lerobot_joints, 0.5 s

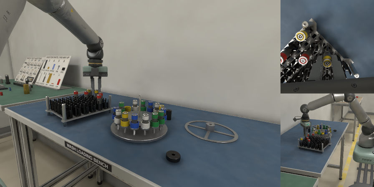R joints -45 33 -25 83 14 67 -26, 542 273 99, 0 0 -100, 70 -71 0, 18. Torso joints 436. Camera 63 -293 243, 82 53 -21, 55 -84 3
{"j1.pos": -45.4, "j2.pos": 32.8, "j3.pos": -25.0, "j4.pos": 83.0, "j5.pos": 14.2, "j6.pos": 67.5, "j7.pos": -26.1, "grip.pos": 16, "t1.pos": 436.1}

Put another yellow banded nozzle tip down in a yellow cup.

{"j1.pos": -44.5, "j2.pos": 26.6, "j3.pos": -28.3, "j4.pos": 79.4, "j5.pos": 12.4, "j6.pos": 77.2, "j7.pos": -16.6, "grip.pos": 0, "t1.pos": 436.1}
